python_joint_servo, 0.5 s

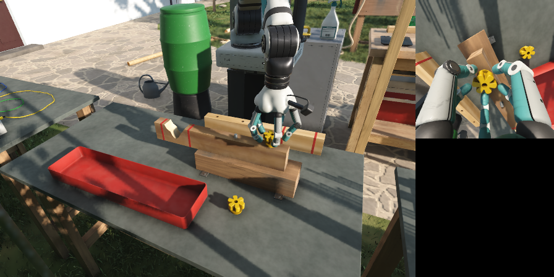R joints -27 35 95 0 50 108, 569 264 176, 0 0 -100, 15 -99 0, 56, tips 0 -36 147, 34 -11 147, 21 30 147, -21 29 147, -35 -11 147. Torso joints 719. Base. Camera 1178 403 584, -72 -41 -56, -46 89 -6
arm.servo_j([-0.476, 0.603, 1.654, 0.005, 0.880, 1.893])
arm.gripper.move(0.056)
arm.move_thumb(0.000, -0.036, 0.147)
arm.move_index(0.034, -0.011, 0.147)
arm.move_middle(0.021, 0.030, 0.147)
arm.move_ring(-0.021, 0.029, 0.147)
arm.move_little(-0.035, -0.011, 0.147)
torso.move(0.719)
base.move(0.000, 0.000, 0.000)

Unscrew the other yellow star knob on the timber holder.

arm.servo_j([-0.478, 0.603, 1.651, 0.002, 0.884, 2.877])
arm.gripper.move(0.045)
arm.move_thumb(0.000, -0.030, 0.147)
arm.move_index(0.030, -0.010, 0.147)
arm.move_middle(0.018, 0.024, 0.147)
arm.move_ring(-0.018, 0.025, 0.147)
arm.move_little(-0.030, -0.010, 0.147)
